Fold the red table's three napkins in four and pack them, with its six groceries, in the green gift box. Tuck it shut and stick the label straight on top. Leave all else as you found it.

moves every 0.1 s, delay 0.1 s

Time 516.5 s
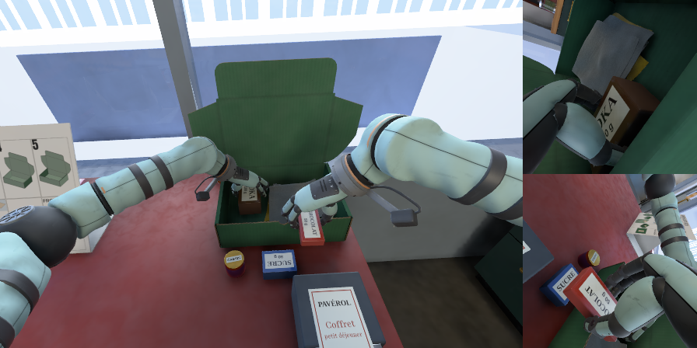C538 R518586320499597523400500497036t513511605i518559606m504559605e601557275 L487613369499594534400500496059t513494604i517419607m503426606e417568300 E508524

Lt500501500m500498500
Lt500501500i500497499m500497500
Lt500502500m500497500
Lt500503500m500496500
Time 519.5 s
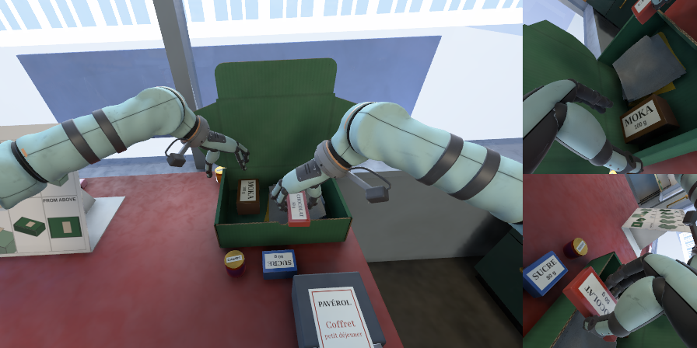C538 R513585330499597523400500497036t514511605i518559606m504559605e593558280 L476585360494598518406501465072t513503604i517420607m503418605e403548295 E508524

R496499511 L482498496493486494500
R496499511 L482499497493486494500
R497500511 L483499497493486493500
R498500511 L483498497493486493500
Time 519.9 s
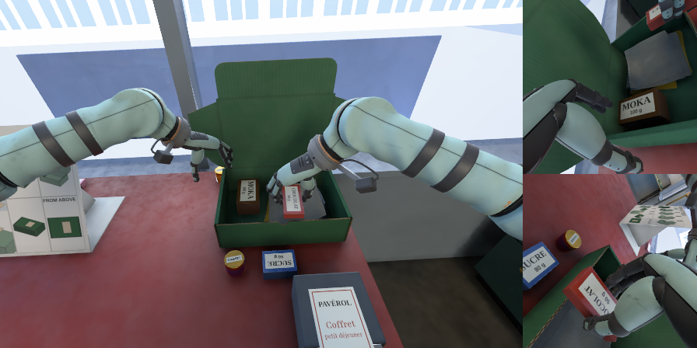C538 R511586336499597523400500497036t514511605i518559606m504559605e588558283 L467584359502600505418505442072t513503604i517420607m503418605e397547291 E508524

R497500511 L483498497493487493500
R497501511 L483499497493487493500
R497501510 L484499498493486494500
R498501509 L485498498493486493500
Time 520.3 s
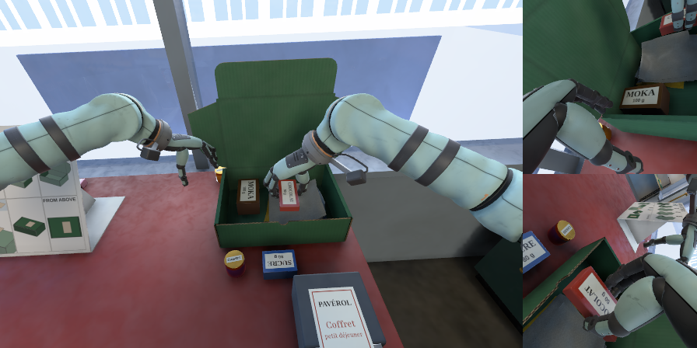C538 R510587342499597523400500497036t514511605i518559606m504559605e583558285 L460584358513599496433506426072t513503604i517420607m503418605e391546286 E508524

R498501508 L485498497493486493500
R499501508 L485499498493486494500
R499502507 L486499499493486493500
R499503506 L487499499494487492500
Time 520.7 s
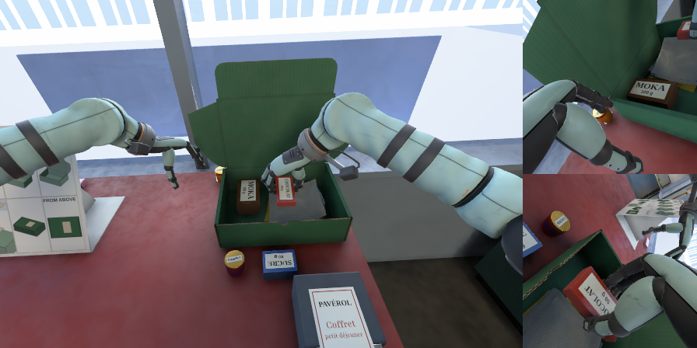C538 R509588347499597523400500497036t514511605i518559606m504559605e579559286 L453584357525596489451503413072t513503604i517420607m503418605e387545282 E508524

R499504505 L487499500496487492500
R500506504 L486502505497486491500
R500508503 L485504509498486490500
R500510503 L485507513499487490500
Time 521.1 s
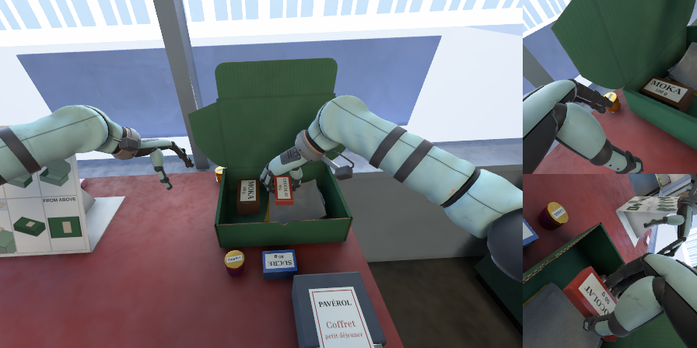C538 R508591350499597523400500497036t514511605i518559606m504559605e576560287 L447585358540591489471502404072t513503604i517420607m503418605e384545278 E508524

R500512504 L486509517499487490500
R500514503 L487510519499486490500
R500514502 L488511520499486490500
R500512501 L491511519499486490500
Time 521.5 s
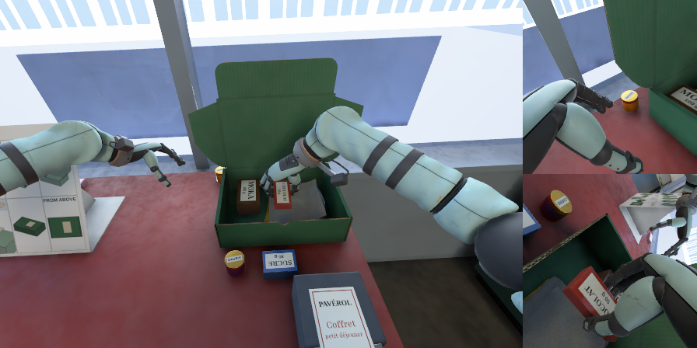C538 R508597352499597523400500497036t514511605i518559606m504559605e574563287 L441589366555584497491502400072t513503604i517420607m503418605e383549277 E508524

R501511500 L494510518499487491500e507508508
R501510499 L497510516500490493500
R501509499 L499509514500493495500
R500508499 L501510513500496497500
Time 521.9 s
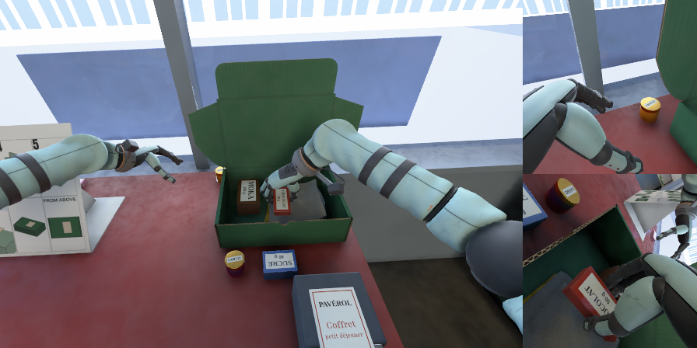C538 R508603353499597523400500497036t514511605i518559606m504559605e573566286 L438594375566575507510501400072t513503604i517420607m503418605e385553280 E508524

R500507499 L503510513501497498500
R501507499 L504509513501498498500
R501507499 L506509512
R501506498 L508510512500498499500
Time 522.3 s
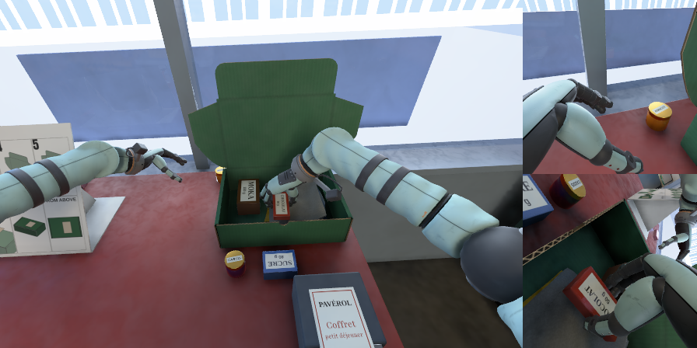C538 R507607353499597523400500497036t514511605i518559606m504559605e572569286 L439599381568572510514500401072t513503604i517420607m503418605e389558284 E508524

R501505498t499511499 L509510512501498498500
R501505499 L511510511501498498500
R501505499 L512511510
R501503498 L511509508500499499500
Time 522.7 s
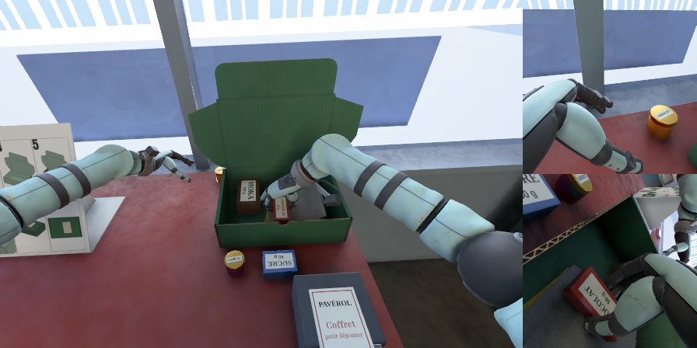C538 R507611353499597523400500497036t513511605i518559606m504559605e572570286 L443605388570570512516500401072t513503604i517420607m503418605e395563289 E508524

R501501498 L509505505
R500500498 L506501502501499500500
L503499499501499500500
R501498498 L501498498
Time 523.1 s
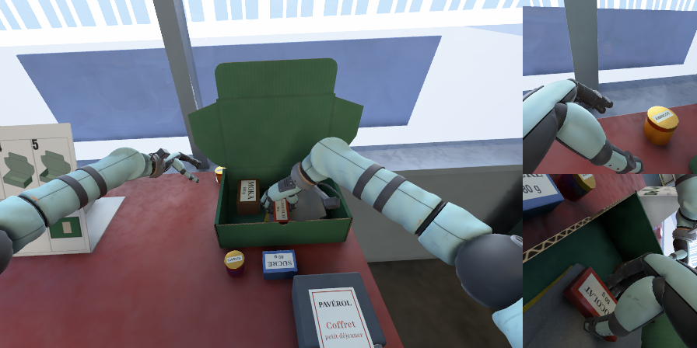C538 R507612353499597523400500497036t513511605i518559606m504559605e572571285 L446608391571570513517500402072t513503604i517420607m503418605e399566291 E508524

hold
hold
hold
R501497498 L502497498
hold
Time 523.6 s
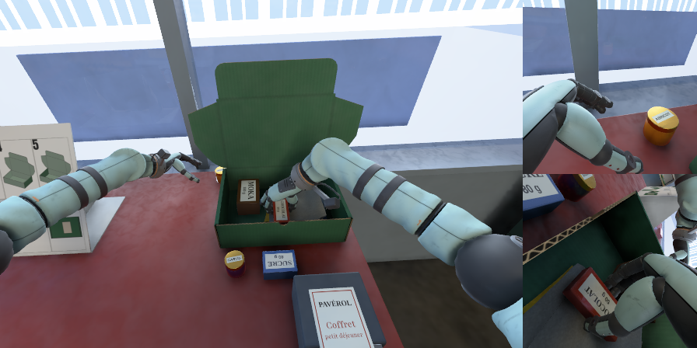C538 R507612353499597523400500497036t513511605i518559606m504559605e572571286 L446608391571569513518500402072t513503604i517420607m503418605e400566291 E508524

R502497498
hold
hold
hold
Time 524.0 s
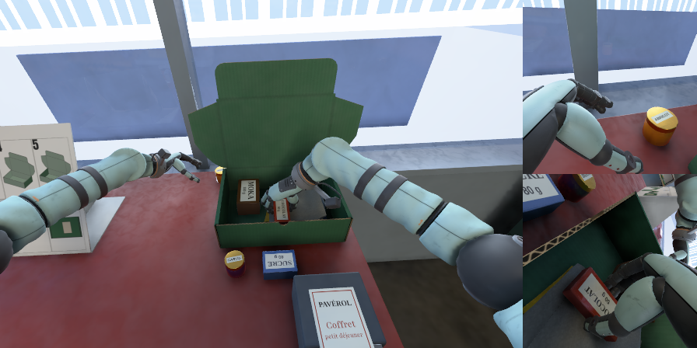C538 R508612353499597523400500497036t513511605i518559606m504559605e572571286 L446608391571569513518500402072t513503604i517420607m503418605e400566291 E508524

R500501498
R500504498
R501503498
hold
hold
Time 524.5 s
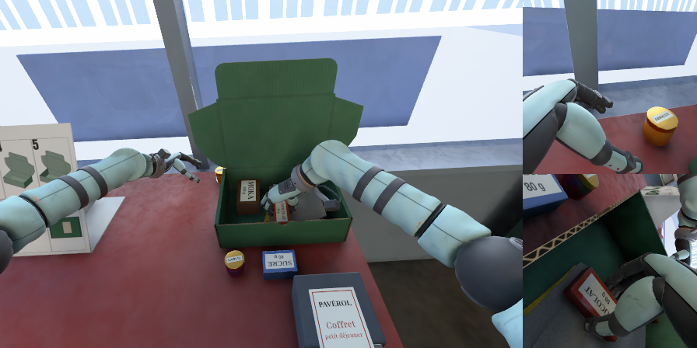C538 R508614353499597523400500497036t513511605i518559606m504559605e572572285 L446608391571569513518500402072t513503604i517420607m503418605e400566291 E508524

Rt501512499
Rt501509499i500496499m500497499
Rt500503500i500499500m500499500
Rt500499500i500501500m500501500
Rt500498500i500501500m500501500
Rt500498500i500502500m500502500
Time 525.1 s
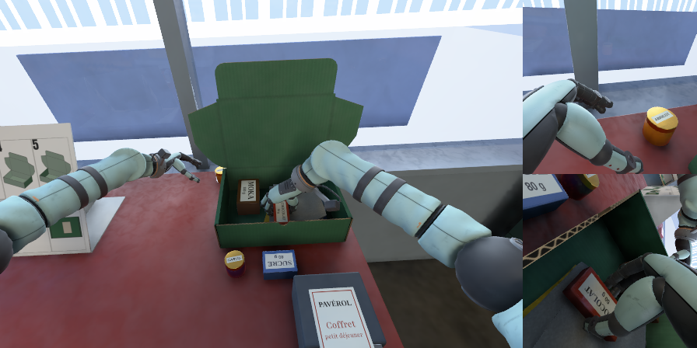C538 R508614353499597523400500497038t513510605i518560606m504560605e572572285 L446608391571569513518500402072t513503604i517420607m503418605e400566291 E508524

Rt500498500i500502500m500503500
Rt500495500i500507500m500507500
Rt499496500i500509500m500509500
Rt499499500
